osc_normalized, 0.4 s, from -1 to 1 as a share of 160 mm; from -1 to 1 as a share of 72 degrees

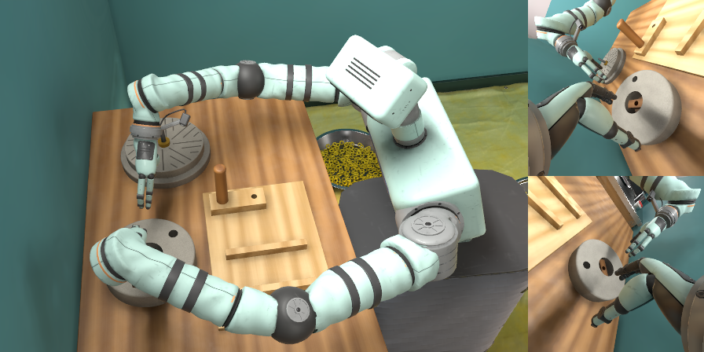R 678 -7 124, 13 3 -99, 11 99 4, 79, tips 13 -7 104, 18 85 105, 4 85 106. L 690 179 126, 15 -6 -99, 5 100 -5, 80, tips 13 7 104, 18 -86 105, 3 -85 105. Base. Camera 501 785 1012, -6 -67 -74, -100 9 0

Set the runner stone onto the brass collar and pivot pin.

[0.023, 0.289, -0.236, 0.007, -0.016, 0.036, -0.97, 0.000, 0.000, 0.000, 0.000, 0.000, 0.000, 0.000, 0.000, 0.000, 0.007, -0.013, -0.247, -0.002, -0.005, -0.010, -0.98, 0.000, 0.000, 0.000, 0.000, 0.000, 0.000, 0.000, 0.000, 0.000, 0.000, 0.000, 0.000]
